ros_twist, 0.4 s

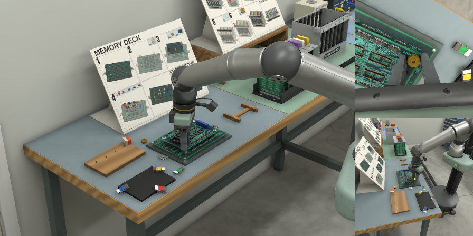R 613 96 46, 0 0 -100, -22 98 0, 24. Base. Camera -7 1536 1004, 36 -80 -48, -92 -40 -2

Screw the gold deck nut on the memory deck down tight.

twist: {linear: {x: 0.000, y: 0.001, z: 0.042}, angular: {x: 0.00, y: 0.00, z: 1.41}}
gripper: {position: 0.024}
cmd_vel: {linear: {x: 0.000, y: 0.000}, angular: {z: 0.000}}
